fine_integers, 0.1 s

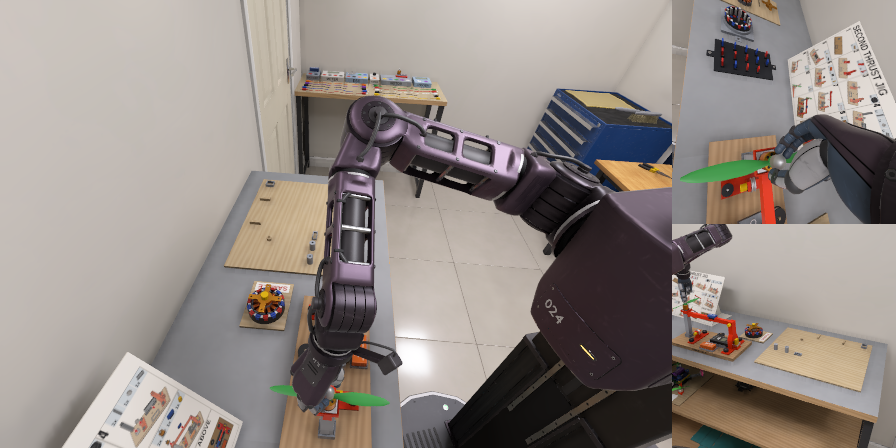R 451 -38 1077, -30 -17 -94, 81 47 -34, 20, tips 12 24 104, 20 56 105, 5 58 105, -8 35 49, -18 34 44. Base. Camera 501 153 1614, -17 -73 -66, -98 19 4
45074,-3761,107711,-14684,-25419,4508,2002,1248,2411,10390,1971,5557,10475,548,5790,10497,-828,3546,4885,-1808,3388,4429,0,0,0

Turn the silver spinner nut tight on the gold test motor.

45088,-3778,107777,-14684,-25424,4507,2267,1257,2175,10388,1971,5703,10473,546,5712,10483,-828,3446,5285,-1808,3388,4728,-3,-13,1
